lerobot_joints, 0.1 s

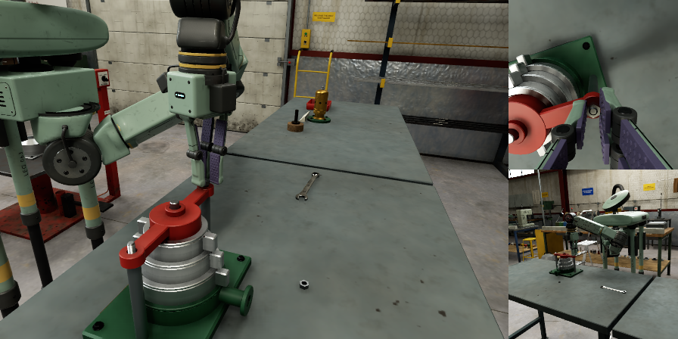R joints -40 112 58 104 58 113 123, 596 -122 165, 0 0 -100, 33 94 0, 12. Torso joints 582. Base. Camera 790 -538 359, -25 89 -38, 96 28 4
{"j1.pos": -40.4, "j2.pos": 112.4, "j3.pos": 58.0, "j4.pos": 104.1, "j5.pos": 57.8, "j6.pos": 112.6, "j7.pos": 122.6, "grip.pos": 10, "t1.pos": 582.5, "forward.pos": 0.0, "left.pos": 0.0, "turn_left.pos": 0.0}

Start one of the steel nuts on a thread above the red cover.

{"j1.pos": -39.0, "j2.pos": 110.4, "j3.pos": 56.8, "j4.pos": 104.2, "j5.pos": 59.6, "j6.pos": 114.4, "j7.pos": 147.1, "grip.pos": 0, "t1.pos": 582.2, "forward.pos": 0.0, "left.pos": -0.1, "turn_left.pos": 0.0}
